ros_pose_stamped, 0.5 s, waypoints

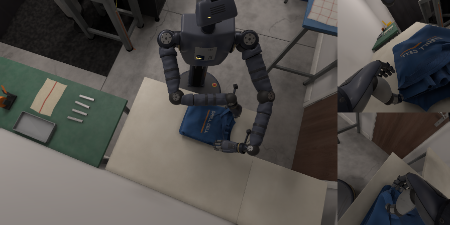R 379 205 910, -7 -25 -97, 28 92 -26, 50, tips 15 14 124, 21 79 125, 4 79 125, -12 80 121, -28 82 109. L 614 146 895, -6 -20 -98, 13 97 -21, 66, tips 15 -6 124, 21 -87 125, 4 -87 125, -13 -87 122, -28 -90 109. Base. Camera 758 -100 2196, -26 -9 -96, -6 100 -8
right_pose: {position: {x: 0.3795, y: 0.2054, z: 0.9096}, orientation: {x: -0.144, y: -0.981, z: 0.131, w: 0.019}}
right_gripper: {position: 0.0499}
right_thumb: {thumb_x: 0.0148, thumb_y: 0.0145, thumb_z: 0.1242}
right_index: {index_x: 0.0213, index_y: 0.0794, index_z: 0.1254}
right_middle: {middle_x: 0.0041, middle_y: 0.0793, middle_z: 0.1254}
right_ring: {ring_x: -0.0121, ring_y: 0.0797, ring_z: 0.1212}
right_little: {little_x: -0.0275, little_y: 0.0819, little_z: 0.1093}
left_pose: {position: {x: 0.6140, y: 0.1459, z: 0.8951}, orientation: {x: -0.068, y: -0.992, z: 0.104, w: 0.021}}
left_gripper: {position: 0.0657}
left_thumb: {thumb_x: 0.0150, thumb_y: -0.0063, thumb_z: 0.1245}
left_index: {index_x: 0.0211, index_y: -0.0871, index_z: 0.1253}
left_middle: {middle_x: 0.0040, middle_y: -0.0869, middle_z: 0.1251}
left_ring: {ring_x: -0.0126, ring_y: -0.0875, ring_z: 0.1218}
left_little: {little_x: -0.0277, little_y: -0.0900, little_z: 0.1089}
base: {forward: 0.0000, left: 0.0000, turn_left: 0.000}

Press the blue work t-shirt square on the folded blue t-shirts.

right_pose: {position: {x: 0.3860, y: 0.1802, z: 0.9229}, orientation: {x: -0.145, y: -0.989, z: 0.027, w: 0.005}}
right_gripper: {position: 0.0501}
right_thumb: {thumb_x: 0.0148, thumb_y: 0.0142, thumb_z: 0.1242}
right_index: {index_x: 0.0212, index_y: 0.0789, index_z: 0.1260}
right_middle: {middle_x: 0.0041, middle_y: 0.0794, middle_z: 0.1255}
right_ring: {ring_x: -0.0121, ring_y: 0.0794, ring_z: 0.1213}
right_little: {little_x: -0.0275, little_y: 0.0811, little_z: 0.1091}
left_pose: {position: {x: 0.6048, y: 0.1497, z: 0.9039}, orientation: {x: -0.079, y: -0.996, z: 0.034, w: 0.005}}
left_gripper: {position: 0.0660}
left_thumb: {thumb_x: 0.0151, thumb_y: -0.0061, thumb_z: 0.1245}
left_index: {index_x: 0.0211, index_y: -0.0874, index_z: 0.1253}
left_middle: {middle_x: 0.0040, middle_y: -0.0872, middle_z: 0.1252}
left_ring: {ring_x: -0.0126, ring_y: -0.0871, ring_z: 0.1216}
left_little: {little_x: -0.0276, little_y: -0.0901, little_z: 0.1094}
